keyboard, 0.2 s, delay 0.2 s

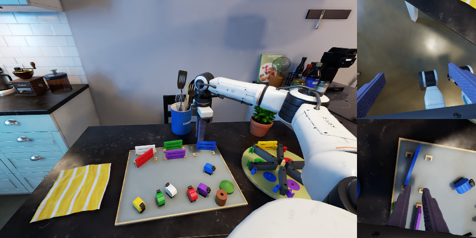R 99 418 539, 1 100 0, 16 0 -99, 23. L -362 326 22, 0 100 0, 74 0 67, 128. Base. Head -42 31. Camera 527, 0 51 86, 100 0 0

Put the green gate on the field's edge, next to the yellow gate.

R> a42 f5 w10 q1
